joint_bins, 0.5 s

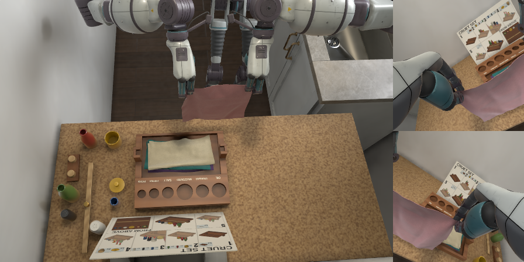R joints 105 66 -48 124 69 -91 48, 656 -292 319, 10 1 -100, 99 4 10, 0, tips 19 56 151, 30 72 154, 6 73 153. L joints 137 25 -86 116 69 -94 90, 651 -76 321, 10 0 -100, -100 -1 -10, 0, tips 21 -51 152, 30 -69 154, 6 -68 154. Torso joints 437. Base. Camera 1214 -303 1214, -40 4 -91, 3 100 3

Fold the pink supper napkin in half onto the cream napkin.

120 146 134 121 136 142 109 1 128 128 128 128 128 128 128 128 128 128 107 127 114 127 126 135 0 128 128 128 128 128 128 128 128 128 129 128 128 128
